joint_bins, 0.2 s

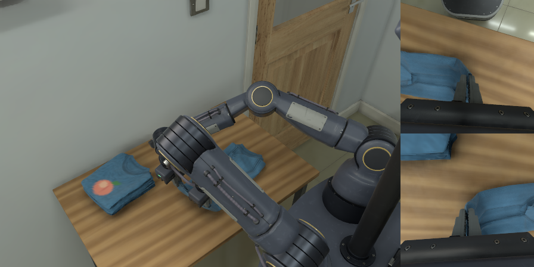R joints -20 85 31 48 -58 77 -124, 552 101 98, 0 -15 -99, 0 -99 15, 5. L joints -2 46 9 116 -54 24 58, 418 97 99, 9 -14 -99, 0 99 -15, 4. Torso joints 588. Base. Camera -76 630 1105, 50 -52 -69, -73 -68 -2

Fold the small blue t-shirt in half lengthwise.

136 113 129 147 129 124 131 10 119 124 135 124 138 142 130 10 128 128 128 128
